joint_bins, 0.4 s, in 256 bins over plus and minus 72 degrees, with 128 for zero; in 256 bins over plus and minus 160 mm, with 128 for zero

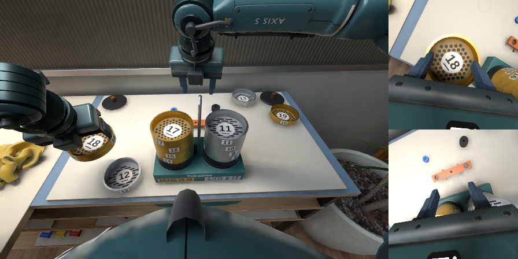R joints 110 17 -97 97 -94 86 87, 498 -27 227, 39 -6 -92, -14 -99 1, 60. L joints 106 65 -99 141 -108 89 93, 377 242 173, 43 12 -90, 29 -96 1, 78. Torso joints 313. Base. Head -2 47. Camera 109 -3 481, 68 -2 -73, -3 -100 0

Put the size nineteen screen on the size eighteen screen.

123 153 123 137 119 119 111 140 140 105 139 123 150 129 124 187 127 128 128 128 128 128
